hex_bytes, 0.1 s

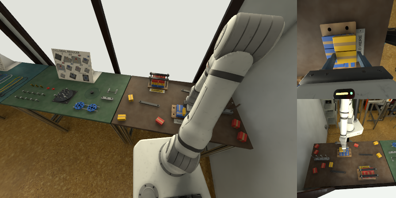R 289 666 389, 0 100 0, -17 0 -99, 67. Base. Camera 741, 0 79 61, 100 0 0

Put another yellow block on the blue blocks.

80080080080080080052F800800800
